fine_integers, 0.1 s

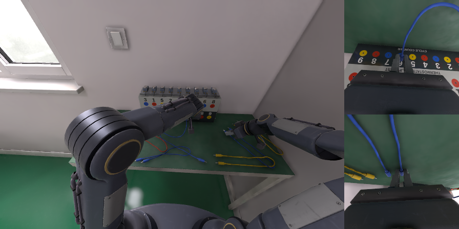R 505 -295 816, 47 33 -82, -57 82 0, 11. L 536 -47 890, 57 1 -82, -1 100 0, 10. Base. Camera 56 4 1335, 75 5 -66, 6 -100 0
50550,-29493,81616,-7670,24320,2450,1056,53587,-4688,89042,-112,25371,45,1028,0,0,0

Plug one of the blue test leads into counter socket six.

50565,-29493,81604,-7671,24318,2432,31,53678,-4676,88915,-109,25375,44,47,2,2,1
